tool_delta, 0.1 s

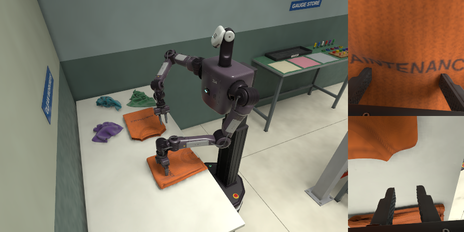R -105 1000 1263, 12 95 -29, 92 0 38, 30. L -99 1100 914, 0 100 0, 41 0 -91, 97. Base. Camera 1921, -2 60 80, 100 3 0

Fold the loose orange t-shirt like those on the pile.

R500500500 L504500506501501503500 B500500500
